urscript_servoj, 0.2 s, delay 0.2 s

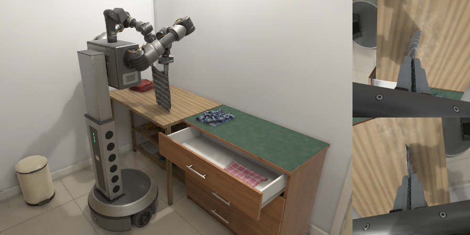R joints 119 14 -106 119 -68 21 112, 428 -95 1118, 0 0 -100, -99 13 0, 3. L joints 121 17 -107 114 -71 23 90, 457 112 1138, 1 0 -100, 99 -13 1, 3. Torso joints 808. Base. Camera -935 -1616 1670, 63 66 -41, 72 -70 -2
servoj([2.0803, 0.2487, -1.8572, 2.0809, -1.1947, 0.3596, 1.9583]) # right
rq_move(249) # right
servoj([2.1052, 0.2930, -1.8633, 1.9961, -1.2377, 0.4028, 1.5677]) # left
rq_move(247) # left
set_torso([0.808])
set_base([0.000, 0.000, 0.0000])

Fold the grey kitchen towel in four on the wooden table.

servoj([2.0947, 0.2679, -1.8326, 2.1868, -1.1827, 0.3511, 1.9177]) # right
rq_move(255) # right
servoj([2.1287, 0.3034, -1.7996, 2.1955, -1.2071, 0.4001, 1.9053]) # left
rq_move(255) # left
set_torso([0.807])
set_base([0.000, 0.000, 0.0002])
